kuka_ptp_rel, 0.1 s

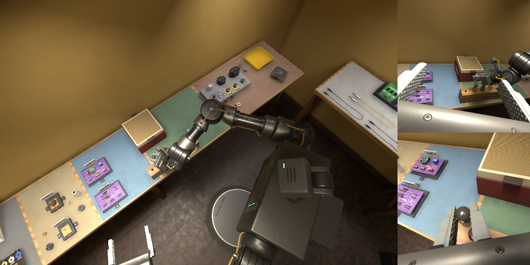R joints 90 -4 -107 82 -61 -47 -16, 657 55 212, 77 10 -62, 13 -99 0, 19. L joints -5 78 43 128 -49 15 -82, 468 379 511, 73 -64 -25, -67 -75 -3, 110. Torso joints 907. Base. Camera 280 246 1279, 20 -37 -91, -88 -47 1

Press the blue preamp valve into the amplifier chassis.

R: PTP_REL {A1 0.95, A2 3.71, A3 -0.60, A4 4.57, A5 0.93, A6 -0.23, A7 -0.67}
R: GRIP(0.0)
L: PTP_REL {A1 -0.04, A2 -0.23, A3 0.20, A4 -0.06, A5 -0.24, A6 0.12, A7 -0.17}
